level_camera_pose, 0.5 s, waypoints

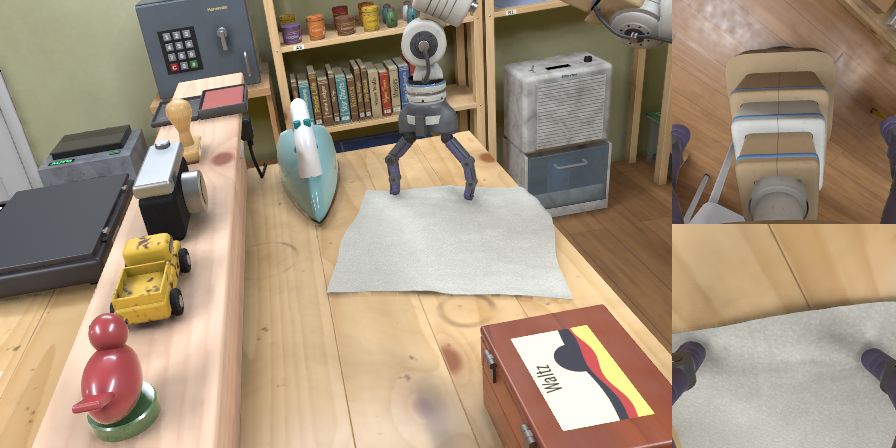R 93 460 936, -3 100 -8, 91 0 -41, 107, tips 0 -62 145, 0 62 145. L 484 413 710, 0 100 0, -72 0 70, 126, tips 0 75 146, 0 -74 147. Camera 474, -6 47 88, 99 14 0
R523615484497600492591500459107t500500500i500500500 L621603427500600500428500570126t500500500i500500500

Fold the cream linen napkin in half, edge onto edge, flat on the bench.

R524615487496600492591500459091t500510502i500493501
